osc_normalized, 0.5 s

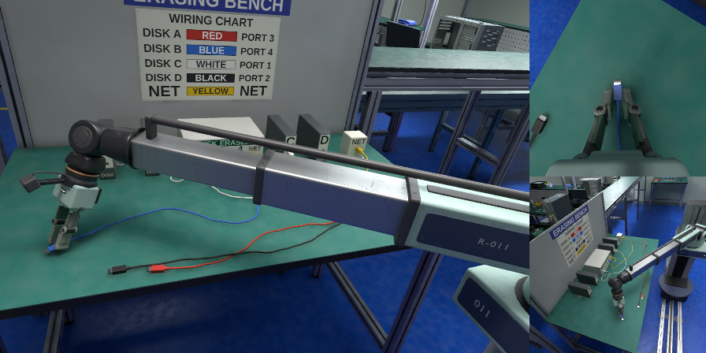R 904 -459 824, 39 25 -89, 54 -84 0, 14. Base. Camera 737 226 1364, -33 -80 -50, -94 32 10

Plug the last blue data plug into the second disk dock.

[-0.166, -0.159, 0.154, 0.001, 0.002, -0.507, 1.00, 0.000, 0.000, 0.000]
